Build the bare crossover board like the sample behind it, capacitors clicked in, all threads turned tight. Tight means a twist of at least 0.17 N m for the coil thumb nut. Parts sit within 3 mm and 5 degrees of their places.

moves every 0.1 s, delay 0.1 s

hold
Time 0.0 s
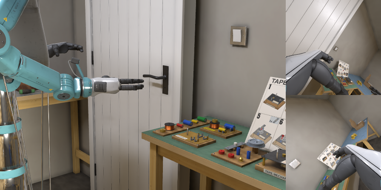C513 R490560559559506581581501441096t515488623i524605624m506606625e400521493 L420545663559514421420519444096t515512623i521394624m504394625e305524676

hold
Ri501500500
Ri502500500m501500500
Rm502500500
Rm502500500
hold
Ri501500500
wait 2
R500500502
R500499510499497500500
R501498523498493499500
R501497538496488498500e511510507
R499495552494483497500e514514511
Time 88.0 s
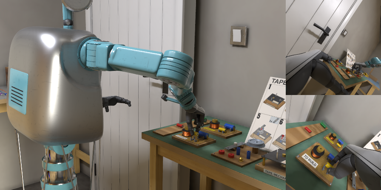C513 R557620602500600500578500562002t515535624i516559625m507544563e528542520 L473612674550514415414519453096t515512623i521394624m504394625e364584711

R501513500500501500500
R500510500
R500506500
hold
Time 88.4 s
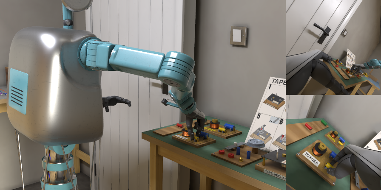C513 R557624602500600500579500561002t515535624i516559625m507544563e529544521 L473612674550514415414519453096t515512623i521394624m504394625e364584711

hold
Rt501515495i502486495m500501500
Rt503530487i505472486m500501501
Rt506543474i509459473
Rt507545472i510458471
R500503500i509458470m500500499
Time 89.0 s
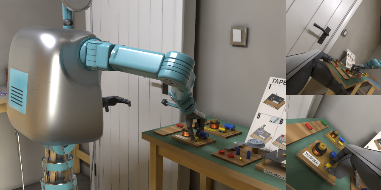C513 R557624602500600500579500561000t515536623i516558625m507545564e529544521 L473612674550514415414519453096t515512623i521394624m504394625e364584711

R501505500i510457470
R501507500
R501509500
R501512500
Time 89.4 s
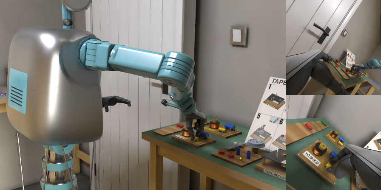C513 R557624602501600501579499561000t515536623i516558625m507545563e529544521 L473612674550514415414519453096t515512623i521394624m504394625e364584711

R501514500
R501515500
R501516499
R502502501500500500500
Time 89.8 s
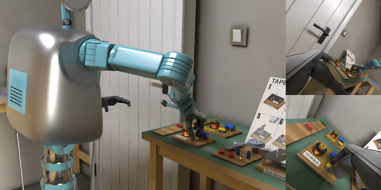C513 R557625602501600501579499561000t515536623i516558625m507545563e529544521 L473612674550514415414519453096t515512623i521394624m504394625e364584711

hold
hold
hold
hold
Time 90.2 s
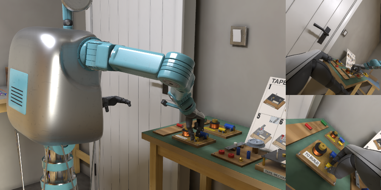C513 R557624602501600501579499561000t515536623i516558625m507545563e529544521 L473612674550514415414519453096t515512623i521394624m504394625e364584711

R502502501
R501501500
hold
R501500500
Rt506539478i508462476m500500499
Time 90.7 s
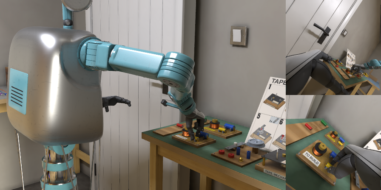C513 R557624602501600501579499561000t515536623i516558625m507545563e528544521 L473612674550514415414519453096t515512623i521394624m504394625e364584711

Rt505533484i507467482m500501498
Rt503526488i505474487
Rt502520493i503480492m500501498
R500500500t501512496i502487495
R500499500t501508498i502492498m499500500
R500498500t500507498i501493498m500499501
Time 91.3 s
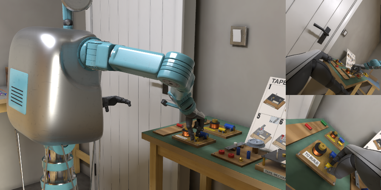C513 R557624602501600501579499561002t515535624i516559625m507546560e528544521 L473612674550514415414519453096t515512623i521394624m504394625e364584711

Rt501505499i501495499m500499502
R500498500t500504499m500499503
Rt500504499i500496499m500499504
Rt500503499m500499504
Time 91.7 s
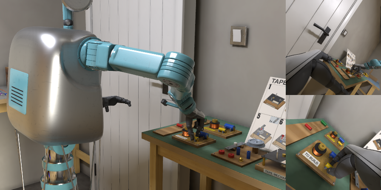C513 R557623601501600501579499561003t515534624i516559626m506545563e528544520 L474612674550514415414519453096t515512623i521394624m504394625e364584712

Rm500499504
Ri501497499
Rt500502499i500498499
Rt500501500i500499500m500500499
Rt500499500i500501500
Rt500498500i500501500
R500498500t500498500i500502500
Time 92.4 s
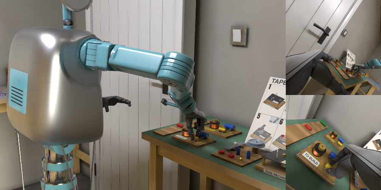C513 R557623601501600501579499561004t515533624i516561626m507544566e528544520 L473612674550514415414519453096t515512623i521394624m504394625e364584711

R500490500t500497500i499503500m500500499
R500480500t500495500i499506500m500500501
R500472500501500498500m500500502
R499467499503500496500i500503500
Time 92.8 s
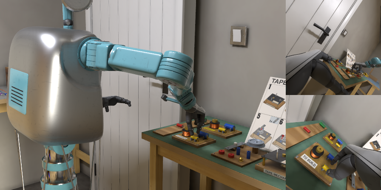C513 R557614602503600502579496561012t515528624i515566626m507543567e526542518 L474612674550514415414519453096t515512623i521394624m504394625e364584711

R499463499506499493500m500500502
R499463499507499491500m500500502
R499470499506499492500m500500502
R499479499505499494500m500500502
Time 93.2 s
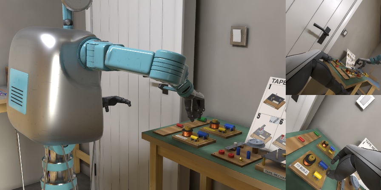C513 R557600601514598511577482561012t515528624i515567626m507543569e520540511 L473612674550514415414519453096t515512623i521394624m504394625e364584711

R499490500m500500502
R500497500501500499500m500500502
Rm500500502
Rm499500502
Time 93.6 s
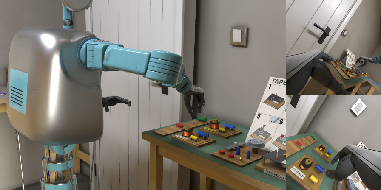C513 R557598601516598513576479561012t515528624i515567626m507543572e519540509 L474612674550514415414519453096t515512623i521394624m504394625e364584711

Rm499500502
Rm500500502
hold
hold
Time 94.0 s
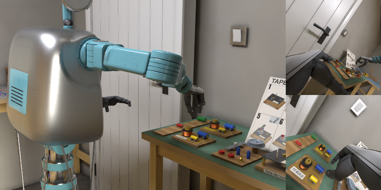C513 R557598601516598513576480561012t515528624i515567626m506543574e519540509 L474612674550514415414519453096t515512623i521394624m504394625e364584711

hold
hold
hold
hold
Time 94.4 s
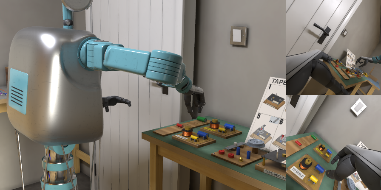C513 R557598601516598513576480561012t515528624i515567626m507543574e519540509 L473612674550514415414519453096t515512623i521394624m504394625e364584711

done
